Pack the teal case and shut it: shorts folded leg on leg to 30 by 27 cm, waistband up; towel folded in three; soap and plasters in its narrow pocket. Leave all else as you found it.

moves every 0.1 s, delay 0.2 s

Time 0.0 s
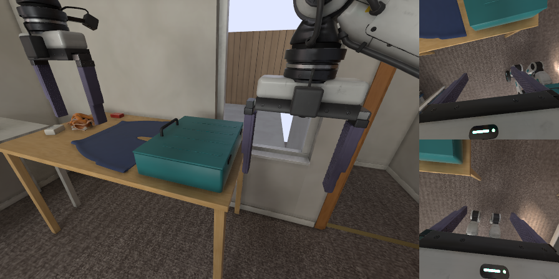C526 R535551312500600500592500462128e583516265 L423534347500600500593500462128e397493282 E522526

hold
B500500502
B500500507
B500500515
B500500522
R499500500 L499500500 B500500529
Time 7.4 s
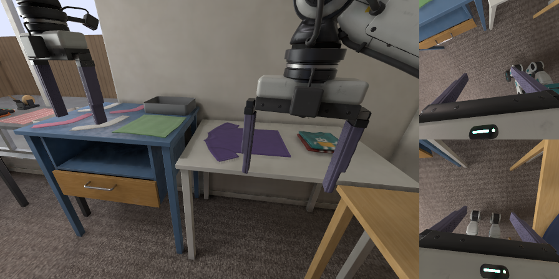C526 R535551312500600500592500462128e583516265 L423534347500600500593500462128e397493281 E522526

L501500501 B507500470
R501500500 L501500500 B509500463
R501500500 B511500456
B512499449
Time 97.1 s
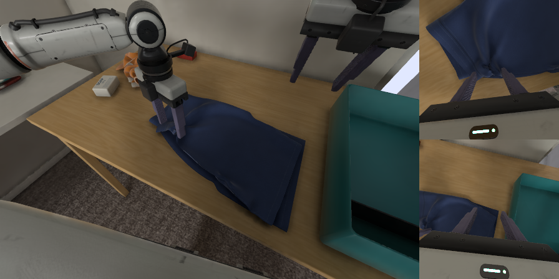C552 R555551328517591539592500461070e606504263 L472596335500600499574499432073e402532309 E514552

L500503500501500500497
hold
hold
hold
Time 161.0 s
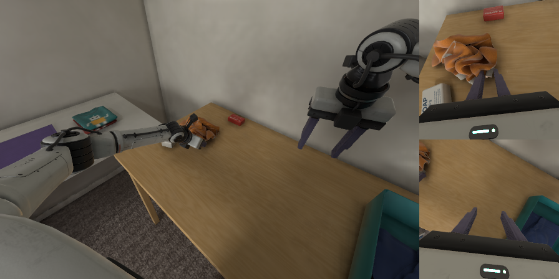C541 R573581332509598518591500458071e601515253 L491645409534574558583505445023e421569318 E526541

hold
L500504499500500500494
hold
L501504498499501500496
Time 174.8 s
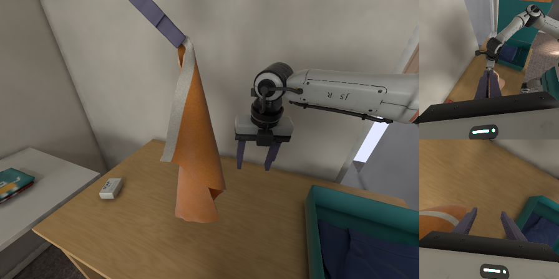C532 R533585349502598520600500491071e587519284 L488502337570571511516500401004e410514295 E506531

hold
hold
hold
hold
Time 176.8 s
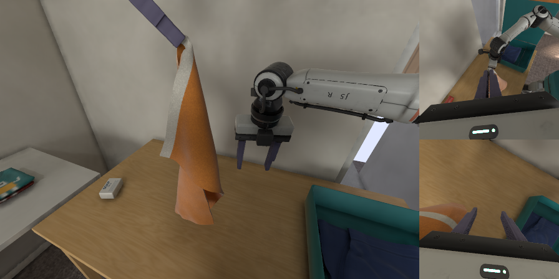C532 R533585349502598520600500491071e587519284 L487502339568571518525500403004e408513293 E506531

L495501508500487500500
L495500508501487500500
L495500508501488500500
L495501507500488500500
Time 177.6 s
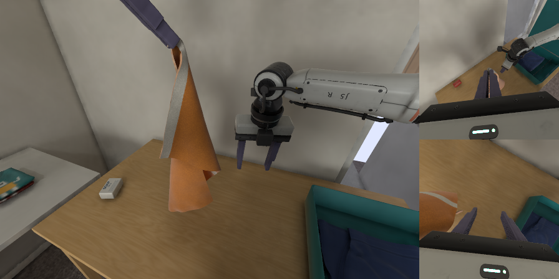C532 R533585349502598520600500491071e587519284 L483503346557571543560500420004e403512290 E506531

L494501507500488500500
L494502506500488500500
L495502506500487500500
L495501507500487500500
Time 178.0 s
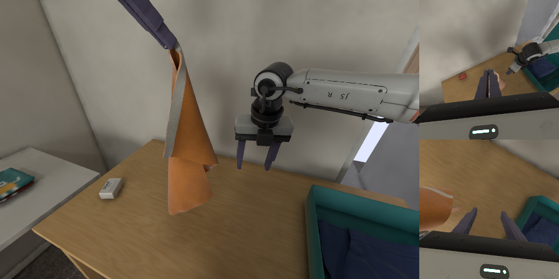C532 R533585349502598520600500491071e587519284 L480504349547571553574500433004e403510289 E506531

L495501506500488500500
L495501506500488500500
L495502506500487500500
L495502506500487500500
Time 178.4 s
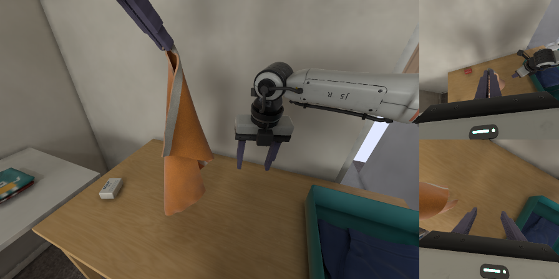C532 R533585349502598520600500491071e587519284 L478505352536571561586500449004e404508289 E506531

L495502505501488500500
L495502505501488500500
L495502505500487500500
L494502506500487500500
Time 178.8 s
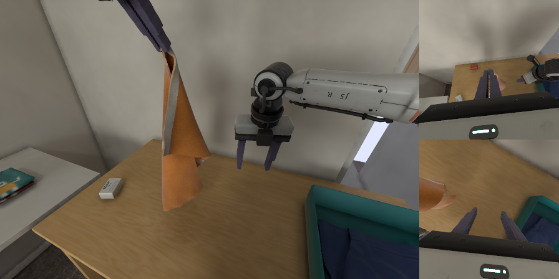C532 R533585349502598520600500491071e587519284 L476505355524571567594500466004e406506289 E506531

L495502505500487501500
L495503505500487501500
L495502505500488500500e509493500
L495503504500488500500e508493499
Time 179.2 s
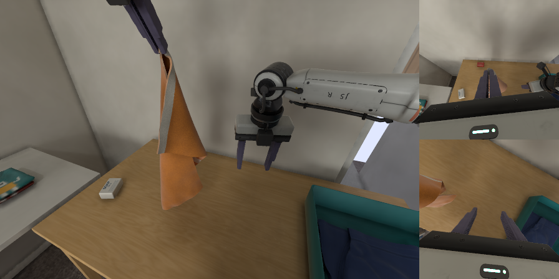C532 R533585349502598520600500491071e587519284 L473507357510571570599500486004e410504289 E506531

L495503504500487500500
L495503504500487500500
L495503504501488500500
L495503504501488500500e511492499
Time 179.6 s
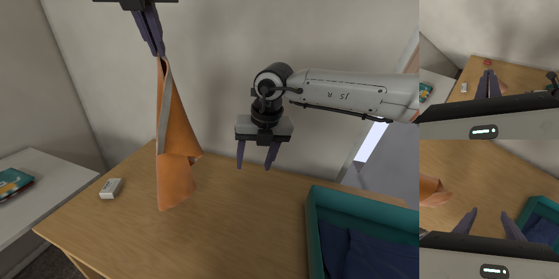C532 R533585349502598520600500491071e587519284 L471508359496571570600500505004e415501290 E506531

L496504504500487500500e512488496
L496504503500487500500e513487495
L496504503500488500500e513488494
L495503503500488500500e514489495
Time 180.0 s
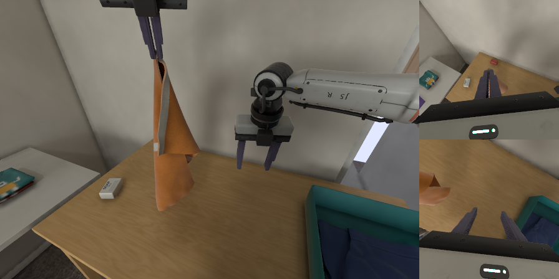C532 R533585349502598520600500491071e587519284 L469510361483571569597500524004e420498289 E506531

L495503503500488500500e515490496
L496504502500488500500e516493498
L497503502500490500500e513496499
L498502501501494500500
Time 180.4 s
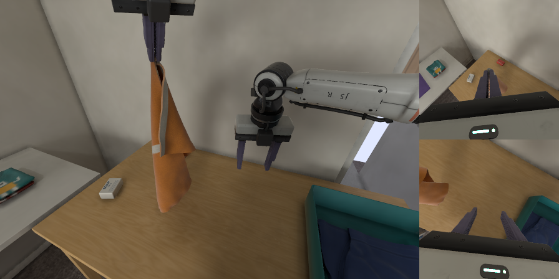C532 R533585349502598520600500491071e587519284 L467511363470571564591500542004e426493287 E506531

L499501500
L499500500500499500500
hold
L501500500
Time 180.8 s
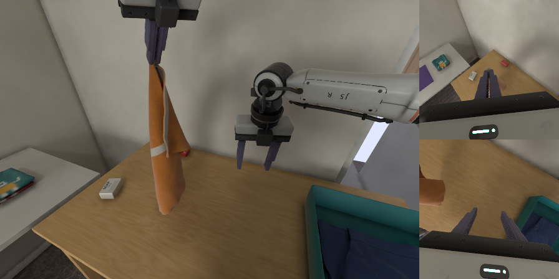C532 R533585349502598520600500491071e587519284 L466513363464570561586500551004e430492287 E506531

hold
hold
hold
E505503
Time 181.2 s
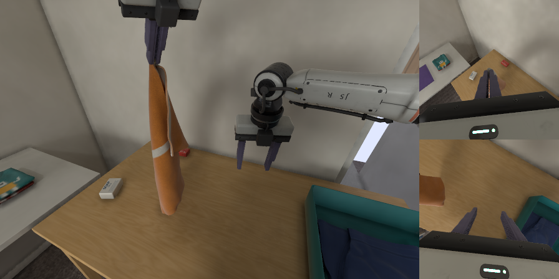C532 R533585349502598520600500491071e587519284 L466512363464571561586500552004e430492287 E506531

E520509
E534516
E535517
hold
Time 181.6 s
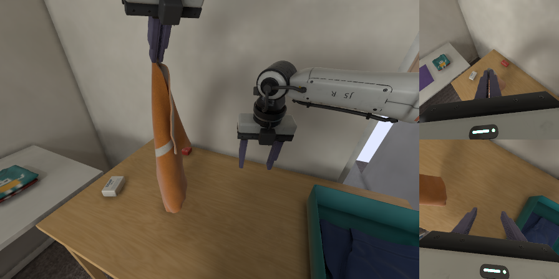C532 R536585348502598520599500489071e588518282 L470512364465571562587500549004e432491289 E507532

hold
hold
hold
hold
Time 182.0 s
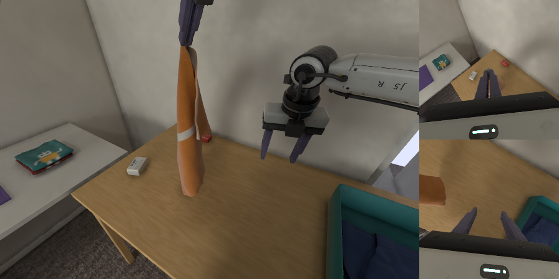C536 R551584343505598519597500477071e594517272 L486511367473571565592500539004e439490297 E514535

hold
hold
hold
hold
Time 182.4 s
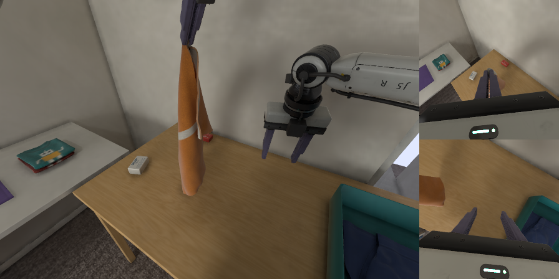C536 R551584343505598519597500477071e594517271 L486511367473571565592500538004e440490297 E514536

hold
hold
hold
hold
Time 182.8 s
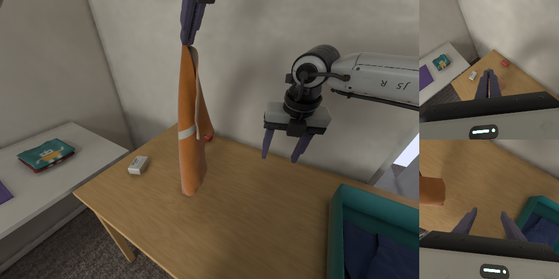C536 R551584343505598519597500477071e594517271 L486511367473571565592500538004e440490297 E514536

hold
hold
hold
hold
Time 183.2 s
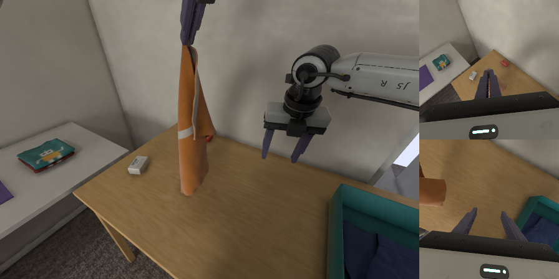C536 R551584343505598519597500477071e594517271 L486511367473571565592500538004e440490297 E514536

hold
hold
hold
hold
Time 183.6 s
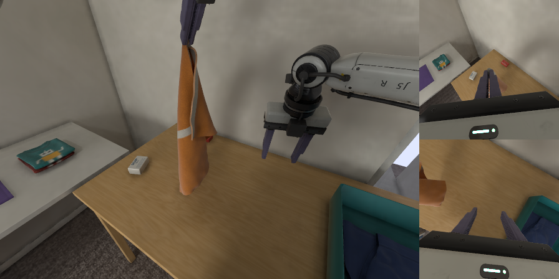C536 R551584343505598519597500477071e594517271 L486511367473571565592500538004e440490297 E514536

hold
hold
hold
hold
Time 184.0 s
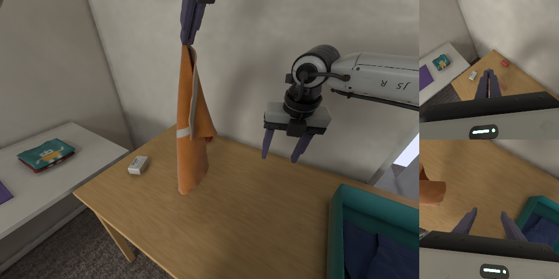C536 R551584343505598519597500477071e594517271 L486511367473571565592500538004e440490297 E514536

hold
hold
hold
hold
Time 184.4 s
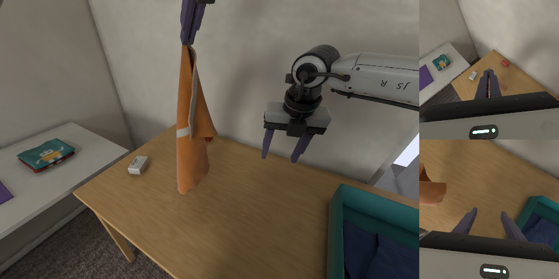C536 R551584343505598519597500477071e594517271 L486511367473571565592500538004e440490297 E514536

hold
hold
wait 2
L499505502
L499511503
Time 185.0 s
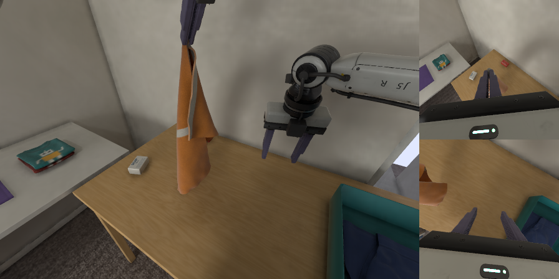C536 R551584343505598519597500477071e594517271 L486511367473571565592500538004e440490297 E514536

L498516505
L497519506e494505504
L497521506
L498519506
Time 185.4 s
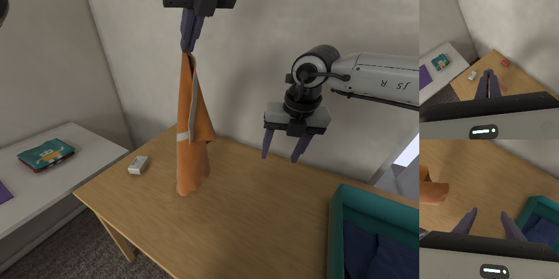C536 R551584343505598519597500477071e594517271 L486516369473571565592500538004e438492299 E514536

L498515505
L499510502
L499504501
L500501500
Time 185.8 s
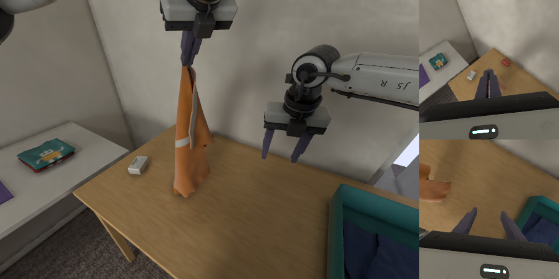C536 R551584343505598519597500477071e594517271 L485524371473571565592500538004e436495301 E514536

L500500500
hold
hold
hold
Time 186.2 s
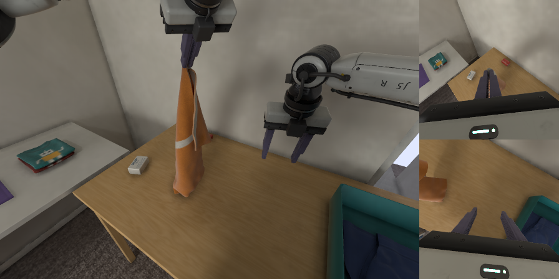C536 R551584343505598519597500477071e594517271 L485525371473571565592500538004e435495301 E514536

R498501500500501501500
R492502499500502504500
R485504497500504507500
R478505495500506511500e504503499
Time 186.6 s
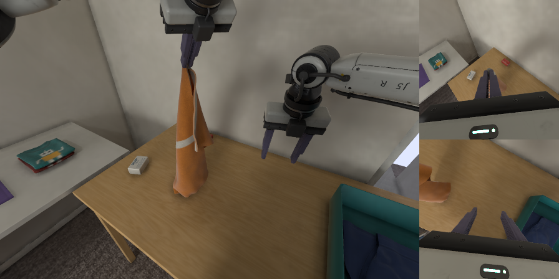C536 R550584343504598519597501476071e594517271 L485525371473571565592500538004e435495301 E514536

R470505494499508514500e503503499
R463504492497510518500e504505499
R457502490496513522500e506508499
R452498488494516525500e508509498
